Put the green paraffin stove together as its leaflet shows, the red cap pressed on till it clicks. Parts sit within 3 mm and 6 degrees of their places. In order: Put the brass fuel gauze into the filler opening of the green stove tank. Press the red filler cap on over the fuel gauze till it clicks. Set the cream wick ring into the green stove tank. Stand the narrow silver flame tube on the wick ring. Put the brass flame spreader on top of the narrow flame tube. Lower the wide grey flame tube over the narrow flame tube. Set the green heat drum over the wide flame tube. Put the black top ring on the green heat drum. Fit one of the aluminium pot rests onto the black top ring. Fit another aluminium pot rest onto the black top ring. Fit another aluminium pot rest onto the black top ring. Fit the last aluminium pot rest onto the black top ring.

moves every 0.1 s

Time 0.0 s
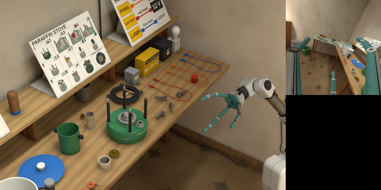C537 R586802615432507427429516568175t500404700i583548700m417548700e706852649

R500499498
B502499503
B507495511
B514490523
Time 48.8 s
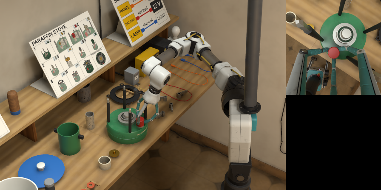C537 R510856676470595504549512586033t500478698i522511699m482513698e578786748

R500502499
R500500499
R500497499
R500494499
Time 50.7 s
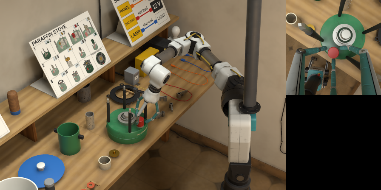C537 R510855676470595504549512586052t500467699i528516699m473516699e578786748

R501497498
R501489498
R501480496
R502479486e492488493
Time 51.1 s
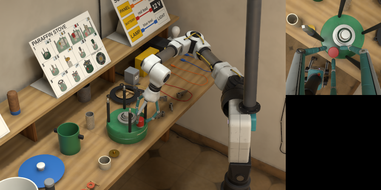C537 R510852675470595504549512586053t500467699i529516699m472517700e578785748

R502484472500500499500t500498500i501501500m498501500
R502493455500500497500
R499500444500500495500t500497500i502501500m498501500
R495506438499500494500t500496500i504502500m497502500
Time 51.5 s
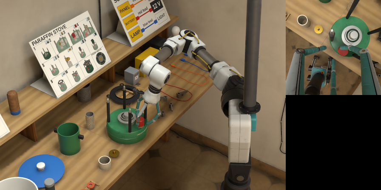C537 R511848665472596504549511586056t500465699i529517699m470518700e566780740

R489511438499500493500t500497500i503502500m498501500e447498455
R479516443499500492500t500494500i506503500m494503500e451502454
R470520448499500492500t500498500i503502500m497501500
R460522457498500492500t500494500i505503500m494503500
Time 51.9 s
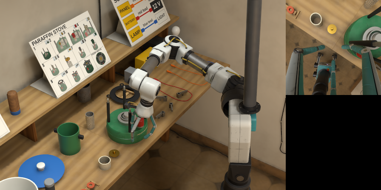C537 R506853644481598504550507586067t500460699i535520699m466520700e547780723

R453523464498500492500
R448522471498500492500
R445520474498500492500
R445518478498500493500
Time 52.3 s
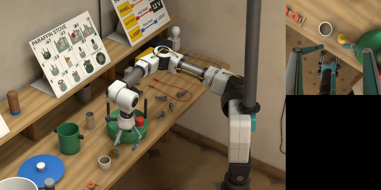C537 R490861632492600502551503586076t500455699i538522699m461522700e535786708

R447516481499500495500
R455513485499500497500
R465509488500500498500
R479507493
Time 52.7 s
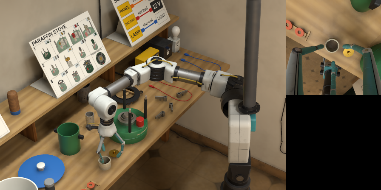C537 R471868625500600500551500586076t500455699i538522699m461522700e528792693

R489506496
R496504499
hold
hold
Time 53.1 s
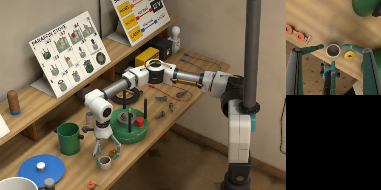C537 R468870624500600501551499586076t500455699i538522699m461522700e527793691

hold
R501504499
R500509499t500502500i499500500m501499500
R501513499t500504500i494497500m506497500
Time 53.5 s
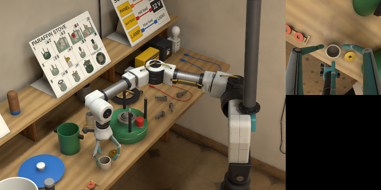C537 R468872624500600501551499586075t500456699i538522699m462522700e527793691

R501513498t500502500i499499500m501499500
R501508498i501500500
Rt500499500m498501500
hold
Rt500503500i497499500m503499500
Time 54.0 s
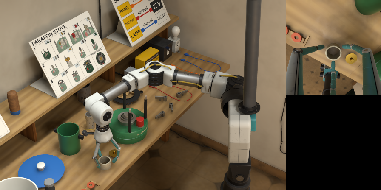C537 R468875624500600500551500586072t500457699i537521699m463521700e527795690

Rt500505500i496498500m505498500
Ri496498500
Rt500505500i496497500m504497500
Rt500505500i496497500m504497500
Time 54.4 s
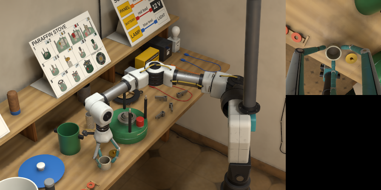C537 R468875624500600500551500586060t500464699i532518699m468518700e527795690

Rt500505500i496497500m504497500
Rt500505500i496498500m505498500
Rt500499500i499500500m501500500
Rt500504499i493496498m507496498
Rt500510498i486492497m514492497
R501498499t500515497i482490495m519489495
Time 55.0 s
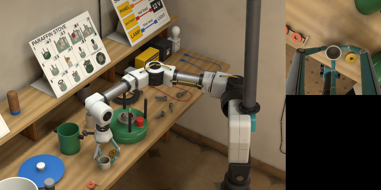C537 R468875624500600500551500586052t500468699i529516699m472516699e527795690

R501490499m518490495
R501481499
R501477499
R501481499i482490495
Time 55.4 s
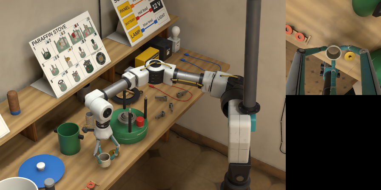C537 R468869624500600501551500586052t500468699i529516699m472516699e527793691

R501488499
hold
hold
hold
hold
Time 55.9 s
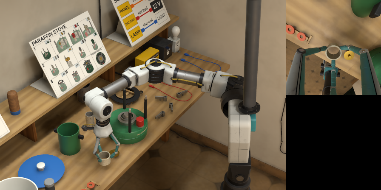C537 R468867624500600500551500586052t500468699i529516699m472516699e528792691

R502492506
R503484514
R504474526
R505467534499500500500
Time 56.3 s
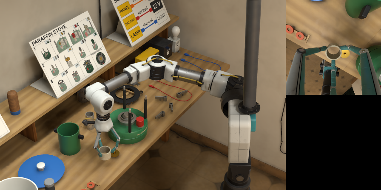C537 R469863629500600500551500586052t500468699i529516699m472516699e529789694

R507462541
R509458545
R511458547
R512458547i482491496m518490495e521479532
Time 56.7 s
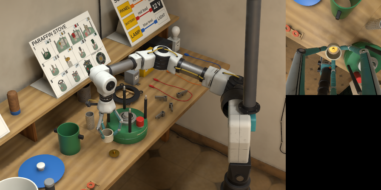C537 R471849644499600499551501586052t500468699i529516699m472516699e535783707

R514461547
R517463548
R523468549
R528474550
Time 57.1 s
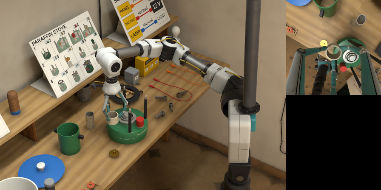C537 R478836664500600499551501586052t500469699i529517699m472516699e544777719

R533487549
R535500548
R532516544
R527527538
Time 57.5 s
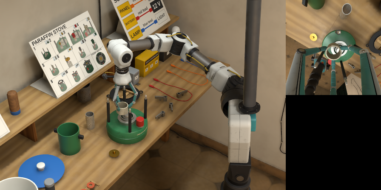C537 R488835679499600499551501586052t500469699i529517699m472516699e557779733

R519530527
R512528516
R505520507
R502513502
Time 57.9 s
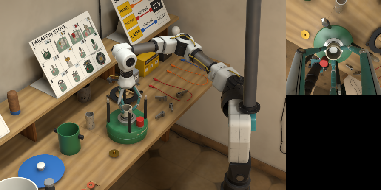C537 R493846687500600499551500586052t500469699i529517699m472516699e564784740

hold
hold
hold
R501499498501501499500
R502500498502501499500m519491495
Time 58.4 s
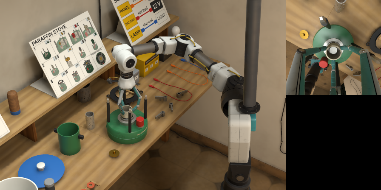C537 R493847687500600500551500586052t500469699i529517699m472516699e564785740

R502503498
R501505499
R501508499
R501509499t500512497i481491495m518490495
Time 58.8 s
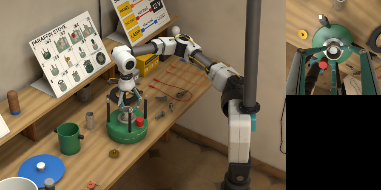C537 R493849687501600501552498586052t500469699i529517699m472517699e563785739

R501510499e501502501
R501511499
R501511499
R501511499
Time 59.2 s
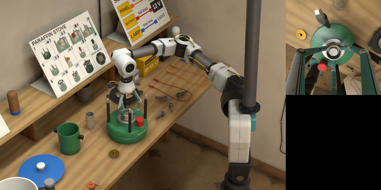C537 R493853687501600501552498586052t500469699i529517699m472517699e563786740

R501508499
hold
hold
Rt500509498i486493497m514493497
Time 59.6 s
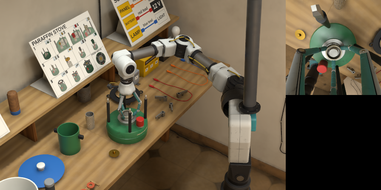C537 R493855687501600501552498586052t500469699i529517699m472517699e563787740

Rt500503499i495498499m505497499
Rt500499500i501500500m499500500
Rt500499500i501501500m499501500
Rt500499500i501501500m498501501
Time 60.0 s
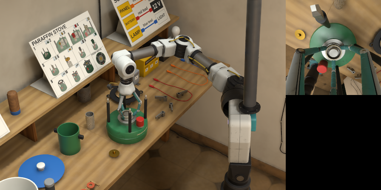C537 R493855687501600501552498586055t500467699i531517699m472517698e563787740

Rt500498500i501502500m497502501
Rt500494500i504503500m494503501
Rt500492500i505503500m492504501
R501501499t500495501i503501500m491504502
Rm498501500
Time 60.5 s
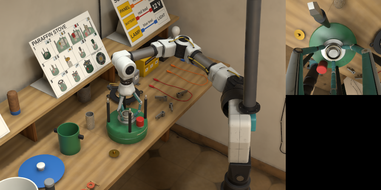C537 R493856687501600501552498586069t500459699i535521699m464521700e563787740

R500496498m501499500
R498489496
R493480493
R481472488500500503500
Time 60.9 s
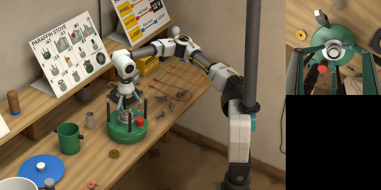C537 R492853686501600501552498586068t500459700i535520699m465520700e562786739

R467471484499500506500t500501500i499499500m501499500
R455477492498500510500
R448487505498500514500
R446500519497500518500t500501500
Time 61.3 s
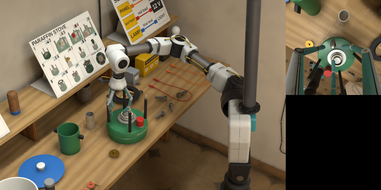C537 R477845684491600499551505586067t500460700i535520699m466520700e557783734

R447509526497500519500
R448515526497500519500e507515508
R449517522497500517500
R455515515498500514500
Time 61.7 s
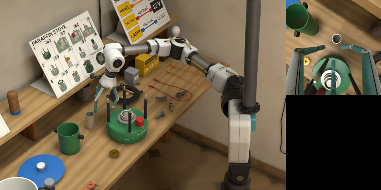C537 R457849692471595495549519585066t500461700i535520699m466520700e558788736

R464513510499500510500
R476510505
R488508501500500504500
R496504499
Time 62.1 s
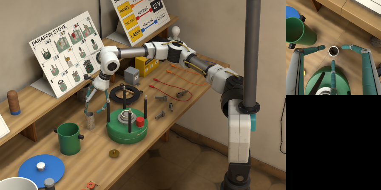C537 R446854695463593494547524585066t500461700i535520699m466520700e556791734

R500501499
hold
hold
R500506498i499500500m501500500
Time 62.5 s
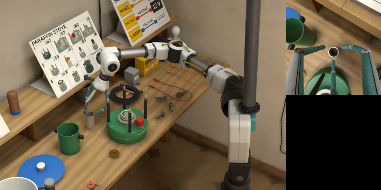C537 R446854695462592494547525585066t500461700i534520699m466520700e556791734

R499513498t500501500i498499500m502499500
R498520498t500505499i495497499m506497499
R499521498t500502500i498499500m502499500
R501521499t500503500i496498500m504498500
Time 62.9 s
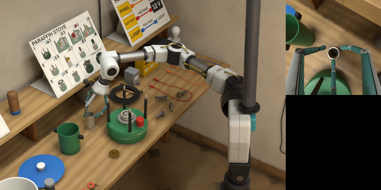C537 R445861695462592494547525585059t500464699i531518699m469518699e555794734

R501520499t500499501i501501501m498501501
R501514499t500499500m498501500
hold
hold
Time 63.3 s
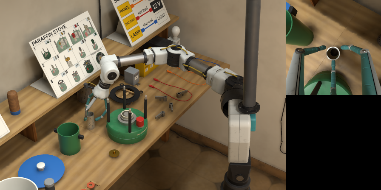C537 R445866695462592494547525585061t500463699i532518700m468519699e555797734

Rt500503500i497498500m503498500
Rt500505500i495497500m504497500
Rt500505500m504497500
Rt500505500i495497500m504498500
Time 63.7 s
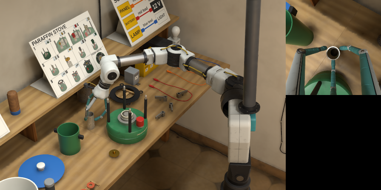C537 R445866695462592494547525585052t500468700i527516700m471516700e555797734

Rt500505500i495497500m504498500
Rt500505500i495497500m504498500
Rt500505500i495497500m504498500
Rt500502499i497498499m503498499
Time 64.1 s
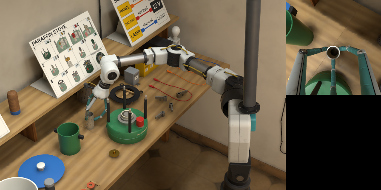C537 R445866695462592494547525585043t500473700i523514700m474515700e555797734

Rt500506498i491495497m508495498
Rt500510497i486492495m514492496
R501497499t500511497i485491495m515492496
R501489499
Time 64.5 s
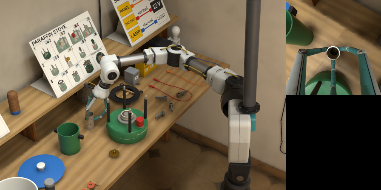C537 R445866695462592494547525585041t500474699i522513699m475514699e555797734

R501480499
R501476499
R501480498
R501487498
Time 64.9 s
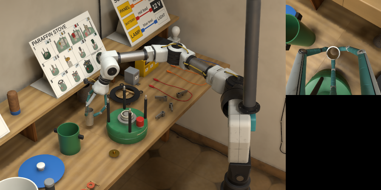C537 R445860695461592494547525585041t500474699i522513699m475514699e555794734

hold
R501497499
hold
hold
R508492501
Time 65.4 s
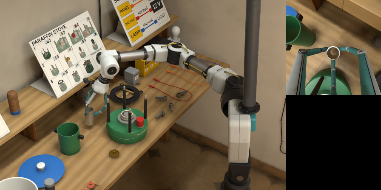C537 R445858695462592494547525585041t500474699i522513699m475514699e555794734

R515484502500501499500
R526474505500502499500
R533468505500504498500
R540463506501507498500e525482517
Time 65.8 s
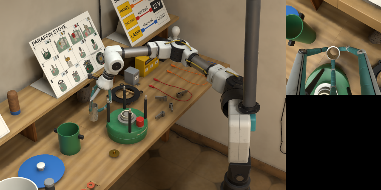C537 R452852697462592495549524584041t500474699i522513699m475514699e560791738

R545461505501509497500t500509498i486492496m515493496e526480516
R548461502501509497500
R550464498501509497500
R552470491501507497500
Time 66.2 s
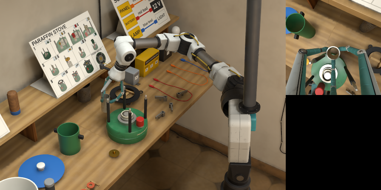C537 R468839698464593500558522578041t500474699i522513699m475514699e570784744

R553477484501506498500
R551486477500503498500
R546494474
R536501476
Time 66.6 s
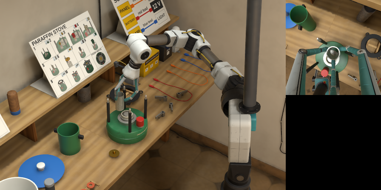C537 R486833692465594502562521575041t500474699i522513699m475514699e577782747

R526504480
R515506487
R508506493e504500502
hold
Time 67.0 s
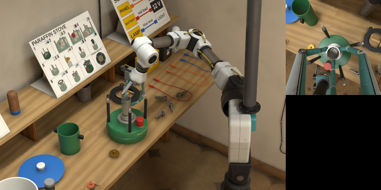C537 R493835687466594502562521575041t500474699i522513699m475514699e578782748

hold
hold
hold
hold
R502499498
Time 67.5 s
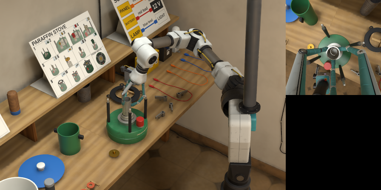C537 R493836687466594502562521575041t500474699i522513699m475514699e579782748

R502502498
R502506499
R501510499
R501511499
